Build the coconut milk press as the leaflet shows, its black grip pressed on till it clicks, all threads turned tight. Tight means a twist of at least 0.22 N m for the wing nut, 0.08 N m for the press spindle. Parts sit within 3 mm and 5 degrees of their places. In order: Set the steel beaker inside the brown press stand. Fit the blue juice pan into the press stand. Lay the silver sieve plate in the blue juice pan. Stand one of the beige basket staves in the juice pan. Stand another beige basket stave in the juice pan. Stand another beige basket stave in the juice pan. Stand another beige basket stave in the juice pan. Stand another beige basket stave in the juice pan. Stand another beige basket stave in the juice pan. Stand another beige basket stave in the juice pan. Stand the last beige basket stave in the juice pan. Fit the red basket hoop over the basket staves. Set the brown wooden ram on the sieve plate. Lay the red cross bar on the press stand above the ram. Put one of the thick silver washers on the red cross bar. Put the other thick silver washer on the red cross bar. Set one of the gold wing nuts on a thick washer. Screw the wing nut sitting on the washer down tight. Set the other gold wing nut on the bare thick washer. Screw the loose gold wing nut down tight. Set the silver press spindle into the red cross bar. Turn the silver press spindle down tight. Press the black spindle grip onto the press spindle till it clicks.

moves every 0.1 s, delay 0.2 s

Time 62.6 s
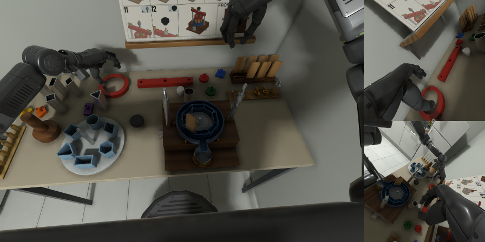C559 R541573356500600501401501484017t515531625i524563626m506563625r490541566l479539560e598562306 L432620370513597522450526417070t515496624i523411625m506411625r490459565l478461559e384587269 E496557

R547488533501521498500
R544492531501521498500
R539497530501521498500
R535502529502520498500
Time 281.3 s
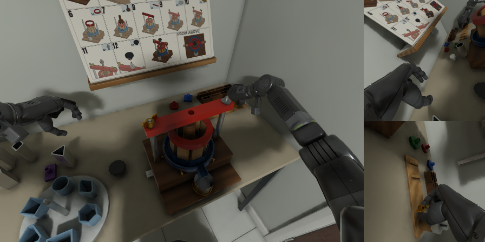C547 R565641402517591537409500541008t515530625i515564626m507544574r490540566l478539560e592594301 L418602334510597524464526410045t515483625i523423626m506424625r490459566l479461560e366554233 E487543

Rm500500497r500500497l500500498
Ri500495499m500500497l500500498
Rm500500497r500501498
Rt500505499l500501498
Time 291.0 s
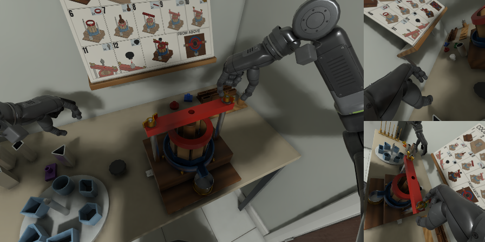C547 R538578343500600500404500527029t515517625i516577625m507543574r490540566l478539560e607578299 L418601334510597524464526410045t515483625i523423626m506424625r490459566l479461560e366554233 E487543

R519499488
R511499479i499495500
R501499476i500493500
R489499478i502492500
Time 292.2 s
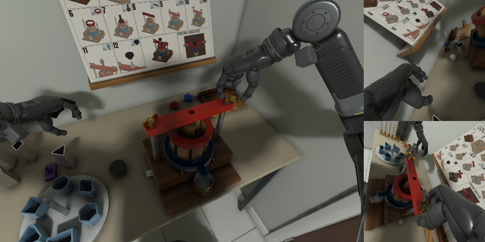C547 R537578341500600500404500527028t515516625i517575625m507543574r490540566l478539560e607578299 L418601334510597524464526410045t515483625i523423626m506424625r490459566l479461560e366554233 E487543

R522499495i499500500
R518499485i499497500
R509499478i500494500
R497500477i500493500
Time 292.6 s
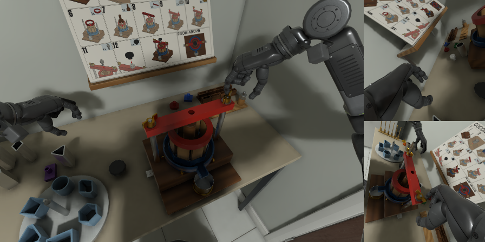C547 R544578343500600500404500527032t515516625i514584625m507543574r490540566l478539560e609577296 L418601334510597524464526410045t515483625i523423626m506424625r490459566l479461560e366554233 E487543

R487500479i502492500
R479500487i502495500
R476499498i502499500
R478500510i501502500
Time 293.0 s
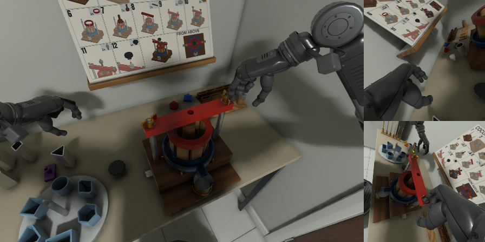C547 R543578336500600501404500528028t515516625i514575625m507543574r490540566l478539560e613577292 L417601334510597524464526410045t515483625i523423626m506424625r490459566l479461560e365554233 E487543

R485500517i500505500
R495500518i500507501
R501500515i499507501
hold
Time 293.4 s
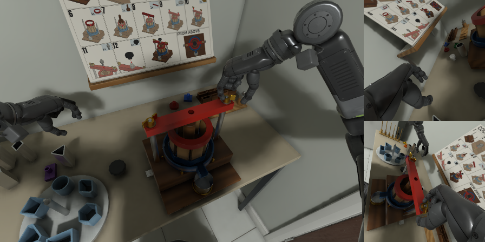C547 R536578339500600500404500527027t515516625i516573625m507543574r490540566l478539560e608578298 L418601334510597524464526410045t515483625i523423626m506424625r490459566l479461560e366554233 E487543

Ri499504500
R501499500
Ri499501500
hold
Ri499498499
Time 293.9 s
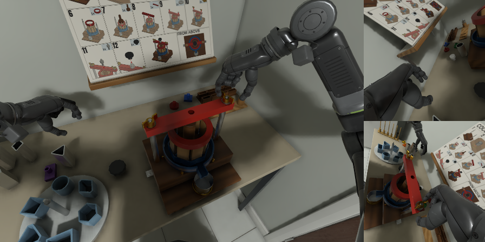C547 R536578342500600500404500527030t515516625i516580626m507543574r490540566l478539560e606578299 L418601334510597524464526410045t515483625i523423626m506424625r490459566l479461560e366554233 E487543

R501499500
R502499502i499498499
R504499504i499497500
R505499504
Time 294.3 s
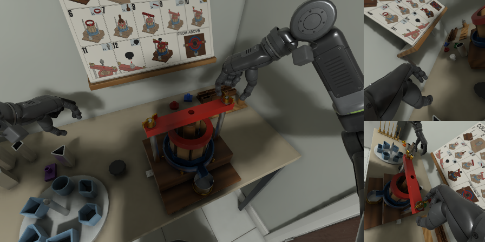C547 R537578343500600500404500527030t515516625i515579625m507543574r490540566l478539560e606578299 L418601334510597524464526410045t515483625i523423626m506424625r490459566l479461560e366554233 E487543

R506499504
R507499503i499498500
R507499503
R508499502i499497500
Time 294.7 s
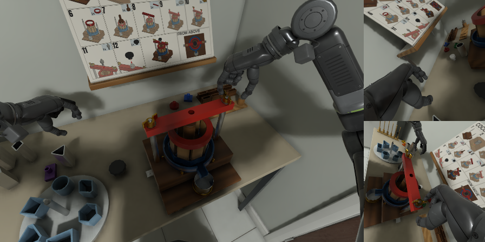C547 R538578344500600500404500527030t515516625i515579625m507543574r490540566l478539560e606578300 L418601334510597524464526410045t515483625i523423626m506424625r490459566l479461560e366554233 E487543

R508499501
R509499501i500495500
R509499500i500494499
R509500500i500493499
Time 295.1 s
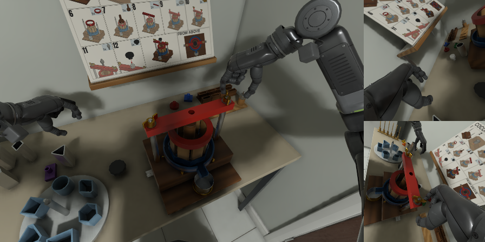C547 R540578345500600500404500526031t515516625i514581626m507543574r490540566l478539560e607577299 L418601334510597524464526410045t515483625i523423626m506424625r490459566l479461560e366554233 E487543

R510500499i500491499
R510499498i500489499
R510499497i500487499
R510499496i500485499
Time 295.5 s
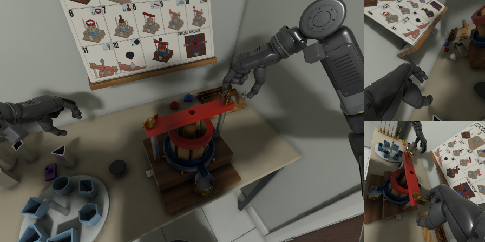C547 R543578345500600500404500526032t515516625i515584625m507543574r490540566l478539560e609577298 L418601334510597524464526410045t515483625i523423626m506424625r490459566l479461560e366554233 E487543

R510499495i500483499
R510499494i501481499
R509500493i502478498
R509500492i503475498
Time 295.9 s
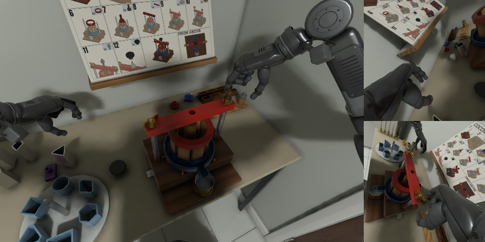C547 R545578343500600500404500527034t515516625i513587625m507543574r490540566l478539560e611577296 L418602334510597524464526410045t515483625i523423626m506424625r490459566l479461560e367554232 E487543

R502499499500500500500i504473497
Ri505470497
Ri505470496
Ri504472495
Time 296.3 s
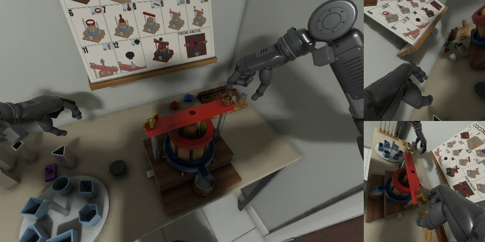C547 R544578343499600501404499527033t515516625i513585625m507543574r490540566l478539560e612577294 L418601333510597524464526410045t515483625i523423626m506424625r490459566l479461560e366554232 E487543

Ri504471495
Ri504470494
hold
Ri505469494
R503496498i505469493
R500492500499499499500t500501500i503480497
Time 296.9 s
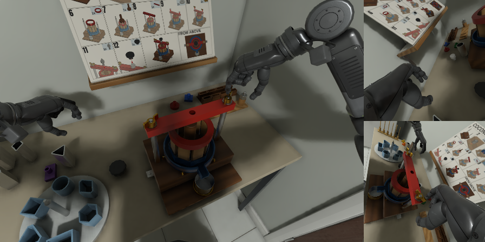C547 R544578343499600501404499527031t515516625i514582625m507543574r490540566l478539560e611577295 L418601333510597524464526410045t515483625i523423626m506424625r490459566l479461560e367554232 E487543

R499486500499500499500t500502499i501492499
R501479499500503499500t501507499m500500498r500500498l501501498
R503483500501507500500t501511498i501491499m500500497r500500497
R502493504501510500500t501511499i501493500m500500497l501500497
